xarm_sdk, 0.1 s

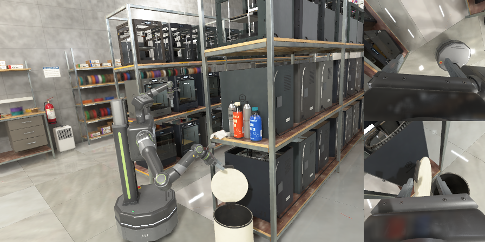R 582 -387 634, 73 10 -67, 2 -99 -13, 60. L 319 485 958, 0 0 -100, 0 -100 0, 110. Camera 273 -1780 1250, 6 98 -20, 99 -8 -10
right.set_servo_cartesian([581.7, -386.9, 634.1, -169.5, -46.8, -6.5])
right.set_gripper_position(463)
left.set_servo_cartesian([319.2, 485.3, 958.4, -180.0, 0.0, 0.1])
left.set_gripper_position(850)

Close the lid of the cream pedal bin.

right.set_servo_cartesian([594.4, -356.8, 628.0, -165.4, -47.8, -5.0])
left.set_servo_cartesian([319.4, 485.1, 958.4, -180.0, -0.1, 0.1])
